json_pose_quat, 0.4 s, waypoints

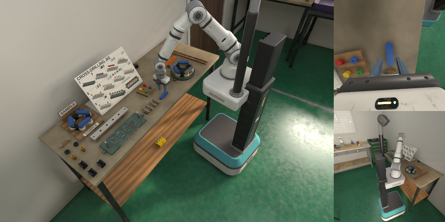R 351 395 59, 0 0 -100, -99 -15 0, 40. Base. Camera -546 1135 1136, 51 -43 -75, -71 -70 -8
{"arm": {"position": [0.351, 0.395, 0.059], "rotation": [0.001, -0.757, 0.653, 0.000], "gripper": 0.040}, "base": [0.000, 0.000, 0.000]}

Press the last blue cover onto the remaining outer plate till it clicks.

{"arm": {"position": [0.350, 0.394, 0.015]}}
